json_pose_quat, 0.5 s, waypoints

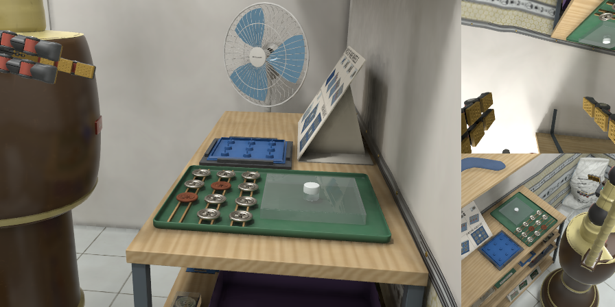R 249 -359 309, 96 -13 -23, 9 98 -20, 132. Camera 394 -990 388, 8 95 -30, 100 -8 0
{"arm": {"position": [0.249, -0.359, 0.309], "rotation": [0.612, -0.028, 0.783, -0.105], "gripper": 0.132}}

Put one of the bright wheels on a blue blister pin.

{"arm": {"position": [0.249, -0.359, 0.293]}}
